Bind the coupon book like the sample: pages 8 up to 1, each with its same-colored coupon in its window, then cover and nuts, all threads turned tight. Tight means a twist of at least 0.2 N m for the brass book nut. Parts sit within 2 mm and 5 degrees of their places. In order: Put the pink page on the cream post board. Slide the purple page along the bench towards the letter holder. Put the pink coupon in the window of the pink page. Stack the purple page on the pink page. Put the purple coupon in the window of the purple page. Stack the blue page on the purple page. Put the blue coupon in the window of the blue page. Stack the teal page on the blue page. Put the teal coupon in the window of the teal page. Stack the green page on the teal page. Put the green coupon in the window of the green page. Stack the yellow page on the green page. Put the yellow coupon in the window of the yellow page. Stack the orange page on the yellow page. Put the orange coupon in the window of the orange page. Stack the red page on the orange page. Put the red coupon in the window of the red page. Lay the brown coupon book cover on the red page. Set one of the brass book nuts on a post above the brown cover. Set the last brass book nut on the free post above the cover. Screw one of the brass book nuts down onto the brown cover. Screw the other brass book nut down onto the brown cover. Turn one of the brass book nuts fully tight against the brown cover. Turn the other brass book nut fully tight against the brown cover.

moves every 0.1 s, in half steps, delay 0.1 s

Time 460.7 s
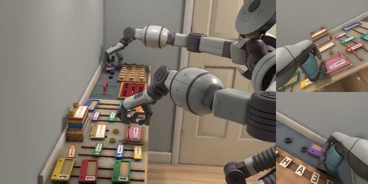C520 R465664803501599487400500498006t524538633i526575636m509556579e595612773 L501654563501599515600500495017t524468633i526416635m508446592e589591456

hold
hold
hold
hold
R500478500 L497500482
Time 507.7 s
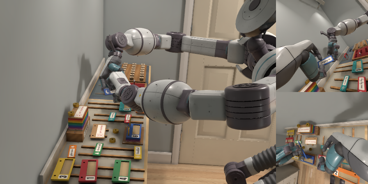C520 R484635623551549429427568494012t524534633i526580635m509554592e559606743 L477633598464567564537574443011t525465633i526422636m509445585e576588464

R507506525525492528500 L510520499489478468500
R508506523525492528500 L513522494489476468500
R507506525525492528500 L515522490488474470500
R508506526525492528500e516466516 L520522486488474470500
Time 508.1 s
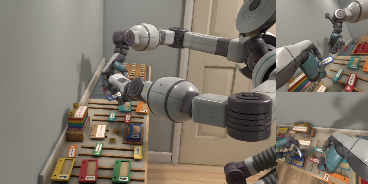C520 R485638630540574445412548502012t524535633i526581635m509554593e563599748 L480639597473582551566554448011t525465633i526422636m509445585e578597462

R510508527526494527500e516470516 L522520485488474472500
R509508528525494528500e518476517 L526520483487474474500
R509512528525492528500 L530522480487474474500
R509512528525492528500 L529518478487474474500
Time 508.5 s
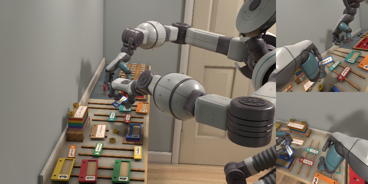C520 R486640637524589462404528504012t524535633i526581635m509554593e567593751 L486644592482590539584534459011t525465633i526422636m509445585e579597462

R511516529526494527500 L532518477486474476500
R510522531526494527500 L532514477485476478500t500498499
R511532529524492526500 L533512475486476480500i501504498m500500499
R510556527518494520500 L533512475487478483500t500497499m500500498
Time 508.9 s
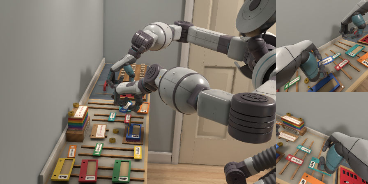C520 R487645645506598481400507502012t524535633i526581635m509554593e570593755 L494647586492596528595516474011t525465633i526422636m509445584e579594462

R506574522511496513500e514526515 L531510474486478485500
R503578511505498507500e506528506 L530508476487480486500m500500498
R500566504e500528500 L527504477488482488500m500500498
R502546501 L526504478490486490500
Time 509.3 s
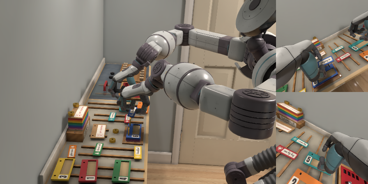C520 R487659648500599486400500501012t524535633i526581635m509554593e572597757 L500649581497598520599506487011t525465633i526422635m509445582e579592462

R502530501 L522508483492488491500
R500512500 L512528491494492494500i500504499
L504552498t500498499i500503499e494524503
L500562500m500500502
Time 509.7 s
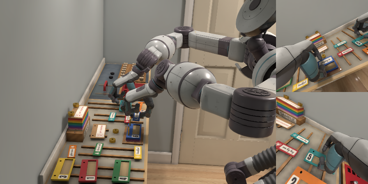C520 R488665648500599485400500501012t524535633i526581635m509554593e572601757 L504654578501599515600500494011t525465633i526422636m509445581e579591462

L498558499m500500503
L500544500
R500500500 L499524502m500500502
L500510500
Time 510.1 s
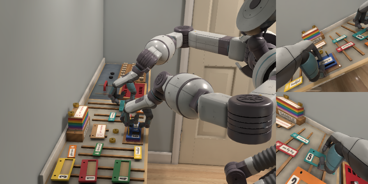C520 R487665648500599485400500501012t524535633i526581635m509554593e572600757 L503665578501599515600500494011t525465633i526422636m509445584e578596463

hold
hold
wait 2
R500508500 L500506500500498500500
R500514500 L500512500500496500500t500497499i501504499m500500499e496494502
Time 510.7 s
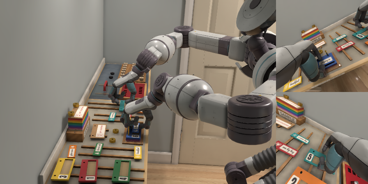C520 R488665648500599485400500501012t524535633i526581635m509554593e572601756 L503665578501599515600500494011t525465633i526422636m509445585e578596463

R500516500 L499512502e493486505
R498512499t500501500i500499500 L499504502m500500498e497486501
R500510500503500499500t500505500i501495500 L503502499t500497498e500492500
L502502497t500496498i500504498m500500497
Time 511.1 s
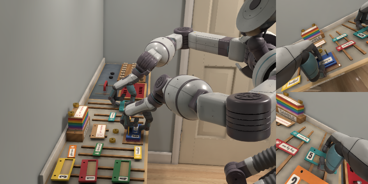C520 R487668648500599486400500501011t524535633i526581635m509554593e572602756 L504667578501599515600500496011t524465633i527423636m509445583e577594463

Ri501495500 L503502495t500497498i500503498m500500498
Ri500501500 L503502495i500504498
Rt500497500i500499500 L500502500m500500499
Rt500500499i500497499m500500498 L498504503t500498499i500503499
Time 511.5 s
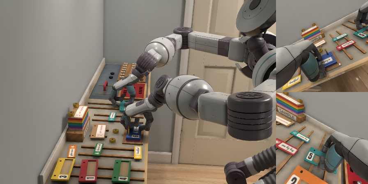C520 R487668648500599487400500501006t524539633i527577635m509554593e571602756 L504667577501599515600500496011t524464633i526422636m509445581e578594463

Rt501504498i501493498m500499496 Lt500499500i500501500
R498498499t501506497i501493497 Lt500501500i500499500m500500501
R501486491t500502500i500499500m500500501 L500504500499500502500
R501472478t500505499i500497499m500501500 L500500500t500502500i500498500
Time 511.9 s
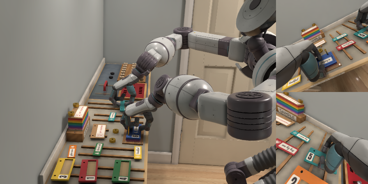C520 R488668647500599487400500501006t524538633i527575635m509554589e571602756 L504667577500599515600500496011t524465633i526422635m509445581e577594463

R505462447500502500500t501507497i501494497m500500497e468478468 L500480500
R508462419500504500500t501507497e450476448 L499458497t500504500i499496500e505484499
R508460403500504500500t501508497i501493497m500500496e439478434 L499444486t500503500i499495500m500501505e518482492
R509462401500504500500m500500496e439482430 L497446470499502497500t500501500m500500507e530486485
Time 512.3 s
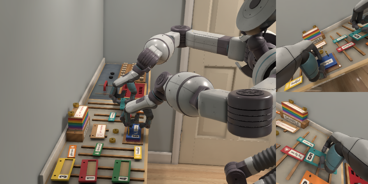C520 R488660637500599486400500502006t524538633i527575635m509554588e565598750 L504663577500599514600501496014t524467633i526420636m509445581e578592463

R508462414m500500496e452480440 L491460451m500501509
R506472434500502500500m500500496e464484451 L490482438m500500507
R505484456 L493494445
R502490473m500501497 L494496462
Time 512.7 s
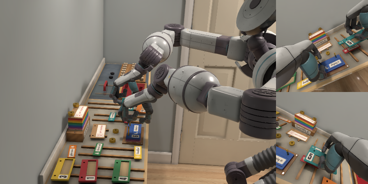C520 R490653618499599486400500505006t524539634i526575635m509554582e553594734 L502655566501599514600500495017t524468633i525416636m509446591e589590456

R500494488 L496496484m500500501
hold
Rm500501498 L500500500
hold
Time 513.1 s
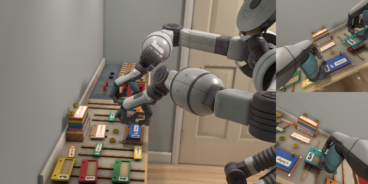C520 R490652615499599486400500505006t524539634i526575635m509555580e552594733 L501654563501599514600500495017t524468633i525416636m509446593e590590455

hold
hold
hold
L494500483
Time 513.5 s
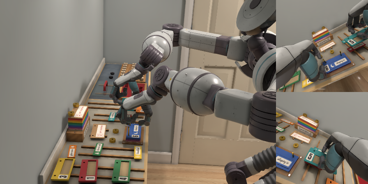C520 R491652615499599486400500505006t524539634i526575635m509556579e552594733 L502654562501599514600500495017t524468633i525416636m509446593e590590455

L488500461
L484498433
L481498417
L481498422
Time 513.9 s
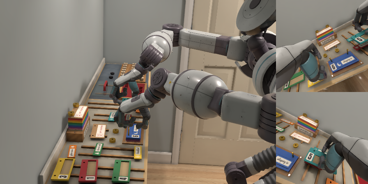C520 R490652615499599486400500505006t524539634i526575635m509556579e552594733 L499654552501599514600500495017t524468633i525416636m509446593e596591453

L482496439
L489498459
L492500474e515508495
L497500489e508510498
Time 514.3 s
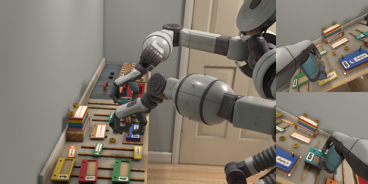C520 R491652615499599486400500505006t524539634i526575635m509556579e552594733 L495653539501599514600500495017t524468633i525416636m509446593e605593449

hold
hold
hold
R503498483
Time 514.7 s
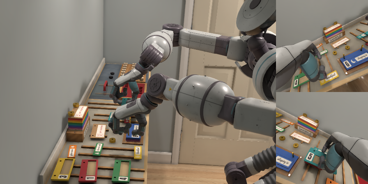C520 R491652615499599486400500505006t524539634i526575635m509556579e552594733 L495653539501599514600500495017t524468633i525416636m509446593e605593449

R507498465
R512498440e472494453
R514498420498500499500e464492435
R517496408e461494424
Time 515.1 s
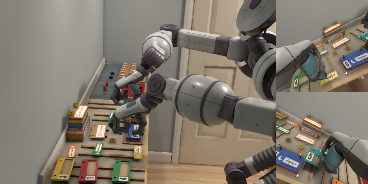C520 R493651603500599485400501505006t524539634i526575635m509556579e546593724 L495653539501599514600500495017t524468633i525416636m509446593e605593449

R518498406498502499500e461502420
R518500406497502498500e465502417
R516502412e470502420
R513500429e477500431
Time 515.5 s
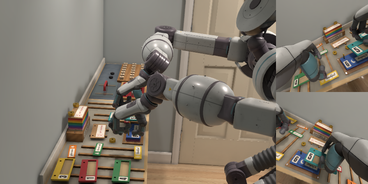C520 R496651585501599484400502506006t524539634i526575635m509556579e540594710 L495653539501599514600500495017t524468633i525416636m509446593e605593449

R510504448e484502452
R506506469 L500500500
R504508486
R500508496
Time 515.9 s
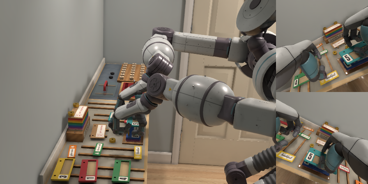C520 R498652575501599484400502506006t524539634i526575635m509556579e536594699 L495653539501599514600500495017t524468633i525416636m509446593e605593449

hold
hold
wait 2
R497504501
R496508500
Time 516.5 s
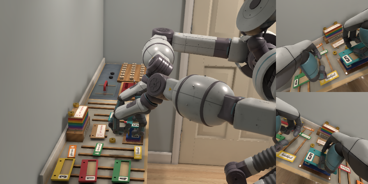C520 R498653575501599484400502506006t524539634i526575635m509556579e536594698 L495653539501599514600500495017t524468633i525416636m509446593e605593449

R497508501
R500504500
hold
R503504499
R504504500
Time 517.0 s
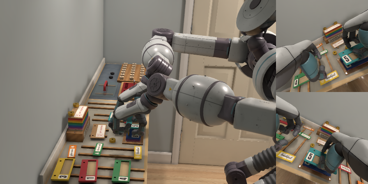C520 R498654575501599484400502506006t524539634i526575635m509556579e536595698 L495653539501599514600500495017t524468633i525416636m509446593e605593449

R504506500
R503508499
R498506499
hold
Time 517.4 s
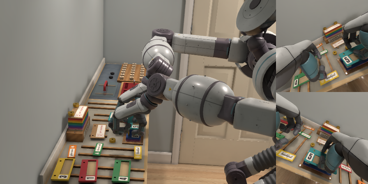C520 R498655575501599484400502506006t524539634i526575635m509556579e536596698 L495653539501599514600500495017t524468633i525416636m509446593e605593449

hold
R500500500
hold
R500504500
R500520500
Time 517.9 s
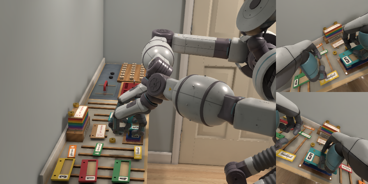C520 R498656575501599484400502506006t524539634i526575635m509556579e536596698 L495653539501599514600500495017t524468633i525416636m509446593e605593449

R500536500e499516497
R500540500e499516497
R500532500t500506497i501494497
R500518500t500502499i500498499
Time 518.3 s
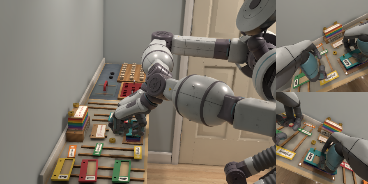C520 R498663575501599484400502506006t524539634i526575635m509556579e536599698 L495653539501599514600500495017t524468633i525416636m509446593e605593449

R500506500501500498500t500499500i500501500
hold
R500496500t500498500i500502500
R500480500t500497500i499504500m500499504
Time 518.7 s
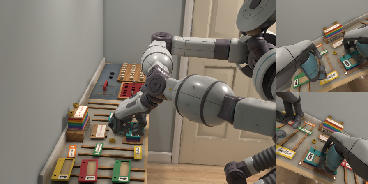C520 R498664575502599484400503506007t524538634i526576635m509556579e536601698 L495653539501599514600500495017t524468633i525416636m509446593e605593449

R501460503t500497500i499505500m500498508
R503448515m500498509e505468512
R505448531m500499509e510464531 L499500502
R509464561500502500500m500501506e519474555 L496502519
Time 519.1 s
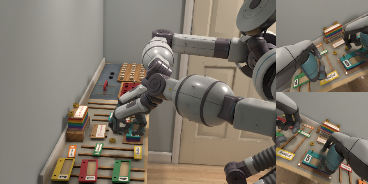C520 R498655577502599484400502506012t524535634i526581636m509554587e536597699 L495653539501599514600500495017t524468633i525416636m509446593e605593449

R514488587502502501500m500501504e528490579 L491502539
R516502604502504501500m500501502e536502593 L482504566
R517512610e543508597 L478506586
R516520609502504501500t500501500m500500501e548508600 L475504599
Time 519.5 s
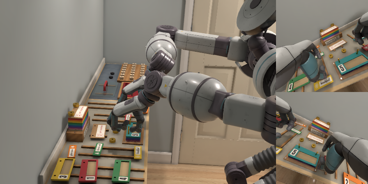C520 R502653596500599485400501508013t524535634i526581636m509554592e542594715 L493654549501599514600500495017t524468633i525416636m509446593e598592452

R517526610502504501500e555510597 L476502602
R518526608502504501500e560514595 L476500602
R517524607e564512588 L475498603
R518530608501502498500e572514591 L475502603
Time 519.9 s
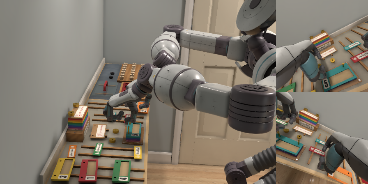C520 R506659623498599486401500511012t524536634i526581636m509554593e558597741 L487654574501599514600500495017t524468633i525416636m509446593e573588466

R516528604501502498500e575514585 L473502602499502502500
R514522587e566510569 L474508601
R513516565e552506549 L478520598
R507510543 L477534591
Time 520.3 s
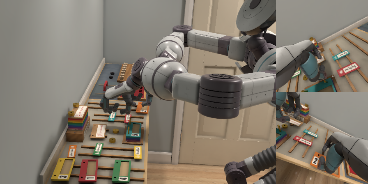C520 R508663640498599486401500512012t524536634i526581636m509554593e570599754 L482656594501599513600500494017t524468633i525416636m509446593e560587478

R503508527 L478546582
R502504513 L482546566e454522559
L487534550502500501500e469524542
L494522531e481520524
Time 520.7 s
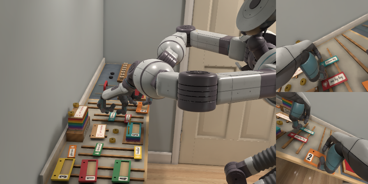C520 R509665646499599486401500512012t524536634i526581636m509554593e576600760 L477666612501599513600499494017t524468633i525416636m509446593e546590496

L496512519e489512515
L498508508e494504510
L498502503
R500502500
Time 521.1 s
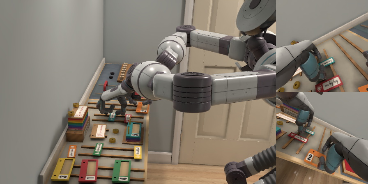C520 R509664645499599486401500512012t524536634i526581636m509554593e576600760 L477668614501599514600500494017t524468633i525416636m509446593e544592498

hold
hold
L501508503500502500500
L501516505
L502518504
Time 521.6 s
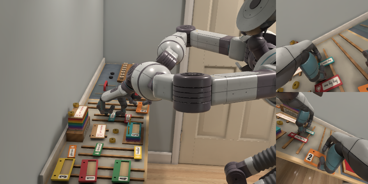C520 R509665645499599486401500512012t524536634i526581636m509554593e576600759 L477669615501599514600500493017t524468633i525416636m509446593e544592498

L501514503t500498500i500502499
L500508500t500495500i501505499
Li501505500
Li500505500
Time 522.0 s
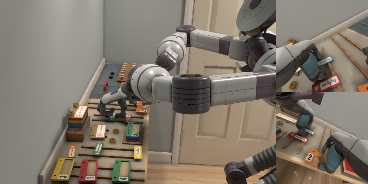C520 R509665645499599486401500512012t524536634i526581636m509554593e576600759 L477671615501599514600500493013t524465633i526419635m509446593e544593499

Li500504500
Lt500503500i500501500
Lt500501499i500502499m500500499
Lt500499499m500501496
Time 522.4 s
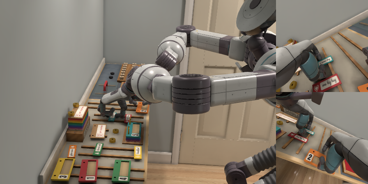C520 R509665645499599486401500512012t524536634i526581636m509554593e576600759 L477671615501599514600500493011t524465633i526422635m509446593e544593499

L500498500t501497499i501504499
L505482496m500500496
L511462485t500497499m500500496
L527442462m500500496e530476457
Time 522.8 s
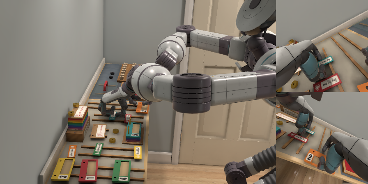C520 R509665645499599486401500512012t524536634i526581636m509554593e576600759 L478667614501599514600500493010t525465633i527422635m509446588e545591497

L543436442m500500496
L553444424m500500496
L559456414501498498500
L564478410i500504498m500499498e580498415
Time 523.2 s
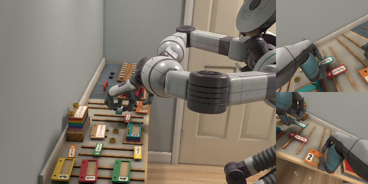C520 R509664645499599486401500512012t524536634i526581636m509554593e575600760 L487656601500599514600501494010t524464633i527422636m509446583e553587486

L564494410503498499500e587514414
L560506417e585518422
Re499500497 L551516428
L533530452e550518462
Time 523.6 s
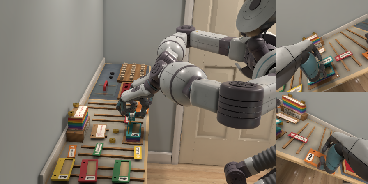C520 R509665645499599486401501512012t524536634i526581636m509554593e575601760 L500656582500599516600501495010t524464633i526422635m509445582e572588468

L517540475e524520482
L509548492e504524493
Re501500503 L498528499
L500516500e497506501
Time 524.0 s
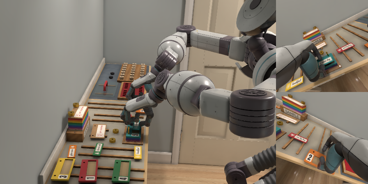C520 R509665645499599486401500512012t524536634i526581636m509554593e576600760 L504664577500599516600500495010t524464633i526422635m509445582e579592462

Re501492498 Le498502499
hold
hold
hold
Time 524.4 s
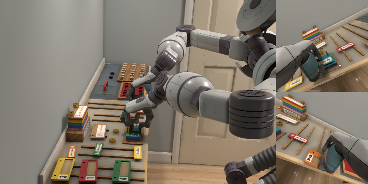C520 R509664645499599486401500512012t524536634i526581636m509554593e576599759 L504664577500599516600500495010t524464633i526422635m509445582e578592462

L497500501
hold
hold
L498504503501500503500
